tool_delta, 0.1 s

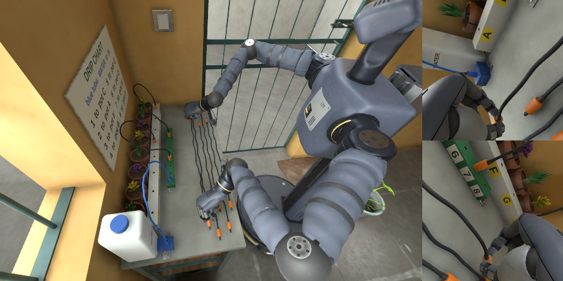R -67 700 773, -8 88 48, -99 -1 -15, 2, tips 17 35 124, 16 59 125, 6 45 63, -10 43 55, -22 42 51. L 31 700 236, 10 87 -49, 98 0 20, 2, tips 15 -35 124, 16 -58 126, 7 -45 63, -10 -42 56, -22 -42 51. Base. Camera 751, 4 75 66, 100 -6 0

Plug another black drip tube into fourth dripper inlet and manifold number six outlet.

R490488493502518505498t501511497i501489496m500500500r500500500l501500500 L500511487499517497499t502485495i502515494m500500500r499500500l500500500 B500500500
